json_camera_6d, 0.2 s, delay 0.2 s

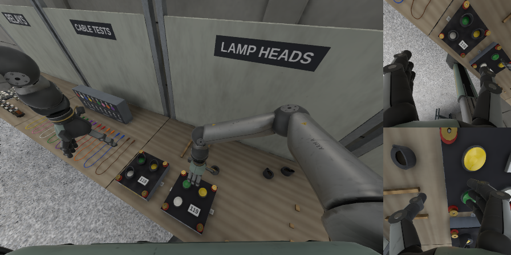R 35 256 701, 0 69 73, -45 65 -61, 83, tips 0 -51 145, 23 46 147, 0 50 147, -23 46 147. L -383 74 494, 0 69 72, 98 -13 13, 126, tips 0 76 145, 23 -74 147, 0 -74 147, -23 -74 147. Base. Camera 800, 0 -69 -73
{"right": {"position": [0.035, 0.256, 0.701], "rotation": [0.893, 0.327, -0.310, -0.451, 0.648, -0.614], "gripper": 0.083, "thumb": [0.000, -0.051, 0.145], "index": [0.023, 0.046, 0.147], "middle": [0.000, 0.050, 0.147], "ring": [-0.023, 0.046, 0.147]}, "left": {"position": [-0.383, 0.074, 0.494], "rotation": [-0.184, -0.709, 0.681, 0.983, -0.135, 0.126], "gripper": 0.126, "thumb": [0.000, 0.076, 0.145], "index": [0.023, -0.074, 0.147], "middle": [0.000, -0.074, 0.147], "ring": [-0.023, -0.074, 0.147]}, "base": [0.000, 0.000, 0.000]}

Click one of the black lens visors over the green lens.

{"right": {"position": [0.119, 0.226, 0.745], "rotation": [0.752, 0.477, -0.455, -0.659, 0.545, -0.519], "gripper": 0.081, "thumb": [0.000, -0.050, 0.145], "index": [0.023, 0.048, 0.147], "middle": [0.000, 0.049, 0.147], "ring": [-0.023, 0.048, 0.147]}, "left": {"position": [-0.383, 0.075, 0.494], "rotation": [-0.184, -0.709, 0.681, 0.983, -0.135, 0.126], "gripper": 0.126, "thumb": [0.000, 0.076, 0.145], "index": [0.023, -0.074, 0.147], "middle": [0.000, -0.074, 0.147], "ring": [-0.023, -0.074, 0.147]}, "base": [0.000, 0.000, 0.000]}
